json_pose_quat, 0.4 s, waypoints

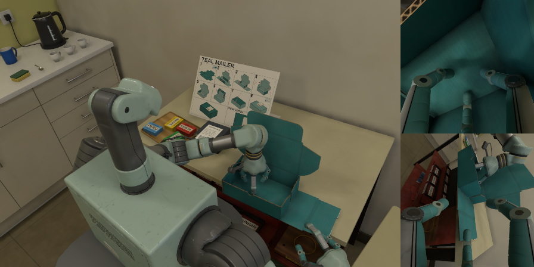R 399 -226 50, 49 85 -21, 75 -29 60, 81, tips 0 -48 147, 42 24 146, -42 24 147. L 503 55 18, 0 0 -100, -7 100 0, 56, tips 0 36 147, 30 -19 147, -32 -18 146. Base. Camera -177 -408 951, 53 56 -63, 66 -74 -11
{"right": {"position": [0.399, -0.226, 0.050], "rotation": [0.120, -0.512, -0.585, -0.617], "gripper": 0.081, "thumb": [0.000, -0.048, 0.147], "index": [0.042, 0.024, 0.146], "middle": [-0.042, 0.024, 0.147]}, "left": {"position": [0.503, 0.055, 0.018], "rotation": [0.002, 0.033, -0.999, 0.002], "gripper": 0.056, "thumb": [0.000, 0.036, 0.147], "index": [0.030, -0.019, 0.147], "middle": [-0.032, -0.018, 0.146]}, "base": [0.000, 0.000, 0.000]}

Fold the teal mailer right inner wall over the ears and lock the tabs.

{"right": {"position": [0.398, -0.226, 0.040], "rotation": [0.168, -0.581, -0.541, -0.584], "gripper": 0.080}, "left": {"position": [0.501, 0.057, 0.006], "rotation": [0.003, 0.034, -0.999, -0.001], "gripper": 0.060, "thumb": [0.000, 0.035, 0.147], "index": [0.035, -0.015, 0.148], "middle": [-0.034, -0.020, 0.147]}}
